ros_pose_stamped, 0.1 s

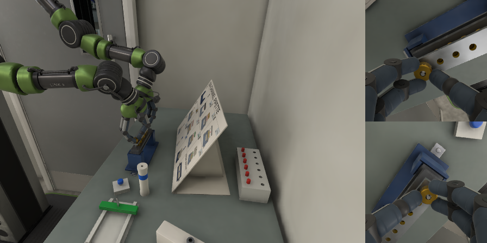R 639 -61 132, -3 -3 -100, -75 -66 4, 8, tips 0 -13 144, 12 11 145, -12 12 146. L 634 71 131, 2 4 -100, -55 -83 -4, 6, tips 0 12 144, 12 -16 146, -12 -6 144. Base. Camera 885 -650 533, -12 87 -47, 99 14 2
right_pose: {position: {x: 0.6386, y: -0.0613, z: 0.1324}, orientation: {x: 0.912, y: -0.409, z: -0.009, w: 0.019}}
right_gripper: {position: 0.0075}
right_thumb: {thumb_x: 0.0000, thumb_y: -0.0129, thumb_z: 0.1439}
right_index: {index_x: 0.0115, index_y: 0.0113, index_z: 0.1451}
right_middle: {middle_x: -0.0115, middle_y: 0.0121, middle_z: 0.1460}
left_pose: {position: {x: 0.6338, y: 0.0712, z: 0.1311}, orientation: {x: -0.957, y: 0.289, z: -0.006, w: 0.021}}
left_gripper: {position: 0.0058}
left_thumb: {thumb_x: 0.0000, thumb_y: 0.0119, thumb_z: 0.1439}
left_index: {index_x: 0.0115, index_y: -0.0156, index_z: 0.1465}
left_middle: {middle_x: -0.0115, middle_y: -0.0064, middle_z: 0.1444}
base: {forward: 0.0000, left: 0.0000, turn_left: 0.000}

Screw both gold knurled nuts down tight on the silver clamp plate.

right_pose: {position: {x: 0.6362, y: -0.0620, z: 0.1326}, orientation: {x: 0.875, y: -0.484, z: -0.011, w: 0.019}}
right_gripper: {position: 0.0000}
right_thumb: {thumb_x: 0.0000, thumb_y: 0.0091, thumb_z: 0.1329}
right_index: {index_x: 0.0115, index_y: -0.0037, index_z: 0.1391}
right_middle: {middle_x: -0.0115, middle_y: -0.0053, middle_z: 0.1384}
left_pose: {position: {x: 0.6353, y: 0.0703, z: 0.1319}, orientation: {x: -0.930, y: 0.367, z: -0.007, w: 0.020}}
left_gripper: {position: 0.0000}
left_thumb: {thumb_x: 0.0000, thumb_y: -0.0034, thumb_z: 0.1372}
left_index: {index_x: 0.0115, index_y: 0.0034, index_z: 0.1385}
left_middle: {middle_x: -0.0115, middle_y: -0.0024, middle_z: 0.1424}
base: {forward: 0.0000, left: 0.0001, turn_left: 0.000}
